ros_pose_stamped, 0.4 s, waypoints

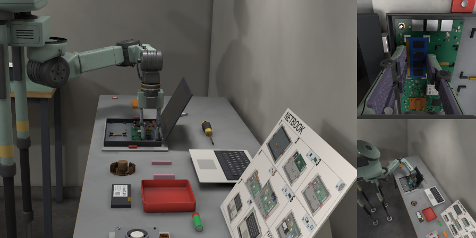R 573 -128 36, 0 0 -100, -100 0 0, 29. Base. Camera 486 -1881 592, 10 96 -28, 99 -9 4
pose: {position: {x: 0.5729, y: -0.1277, z: 0.0356}, orientation: {x: -0.709, y: 0.706, z: -0.003, w: 0.001}}
gripper: {position: 0.0292}
base: {forward: 0.0000, left: 0.0000, turn_left: 0.000}

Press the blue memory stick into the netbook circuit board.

pose: {position: {x: 0.5731, y: -0.1265, z: 0.0260}, orientation: {x: -0.713, y: 0.701, z: 0.001, w: 0.002}}
gripper: {position: 0.0237}
base: {forward: 0.0001, left: 0.0004, turn_left: 0.000}
